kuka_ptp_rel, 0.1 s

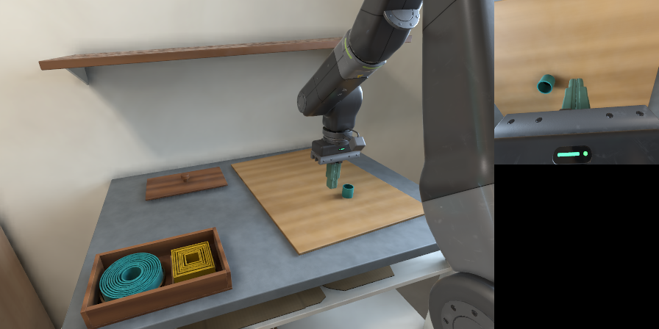R joints 1 33 93 1 53 -2, 516 -73 70, 1 1 -100, -2 100 1, 0. Torso joints 437. Base. Camera -43 304 437, 88 -23 -42, -28 -96 -5

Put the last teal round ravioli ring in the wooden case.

PTP_REL {A1 2.03, A2 0.74, A3 -1.34, A4 0.02, A5 0.58, A6 -2.05}
GRIP(4.6)
